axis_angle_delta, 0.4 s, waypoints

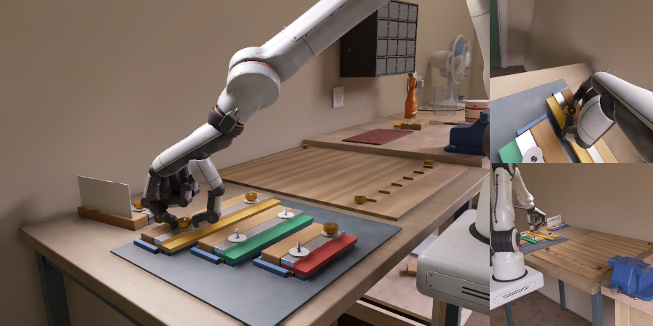R 524 426 31, -1 0 -100, 87 50 -1, 13, tips 25 42 154, 26 89 156, 9 64 99, -14 59 88, -31 58 79. Camera -38 858 317, 67 -71 -24, -73 -68 -4

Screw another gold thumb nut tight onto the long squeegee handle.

position: 0.0 0.0 0.0; rotation: -0.20 -0.59 -0.78 0.1; gripper: 0.3; thumb: -1.8 0.7 0.0; index: 1.5 -0.8 0.0; middle: 0.0 0.0 -0.1; ring: 0.0 0.0 0.0; little: 0.0 0.0 0.0
